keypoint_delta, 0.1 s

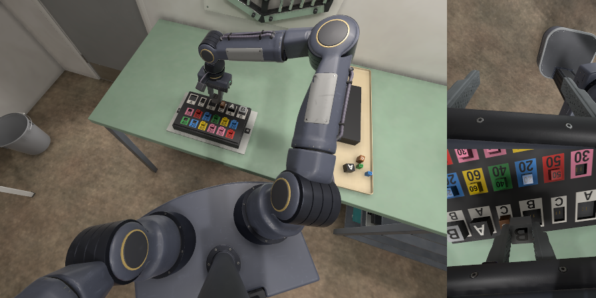R -28 641 506, 1 100 -1, -92 1 39, 27. L -496 389 15, 0 100 0, 94 0 35, 110. Base. Head -15 66. Camera 745, 0 91 40, 100 0 0

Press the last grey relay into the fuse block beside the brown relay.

R484518510475500513521499490 L500500500 B500500500
